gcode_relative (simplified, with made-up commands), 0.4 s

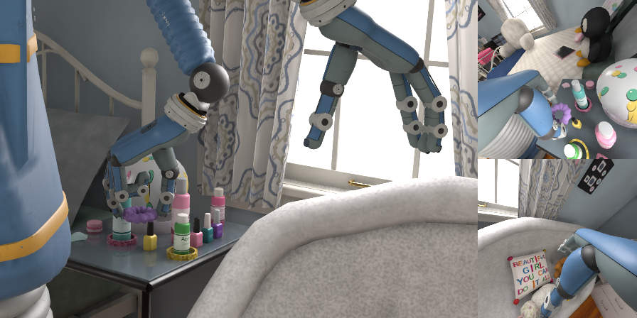R 667 94 353, 0 0 -100, 100 0 0, 154, tips 26 -17 196, 37 167 199, 7 168 200, -22 168 194. L 351 543 111, 5 11 -99, 99 -10 3, 42, tips 27 -28 199, 26 -121 200, 11 -70 117, -18 -65 104. Camera 156 -1087 585, 24 95 -22, 97 -23 5

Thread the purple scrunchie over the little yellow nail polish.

T2 G91 G1 X9.0 Y10.4 Z0.0 A0.0 B0.0 C0.0 S40.3
